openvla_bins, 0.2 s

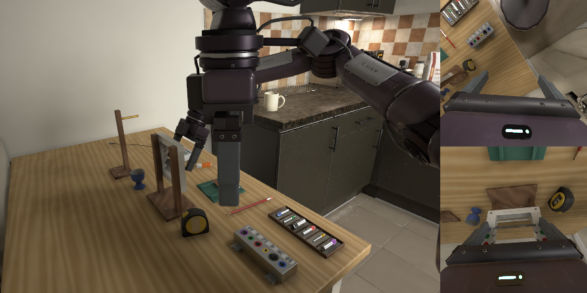R -123 41 791, -39 92 6, 58 30 -76, 110. L 12 27 321, 2 93 37, -5 38 -93, 110. Camera 1275, -2 -93 -38

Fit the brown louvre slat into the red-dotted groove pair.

132 128 131 128 128 128 255 128 128 128 128 128 128 255
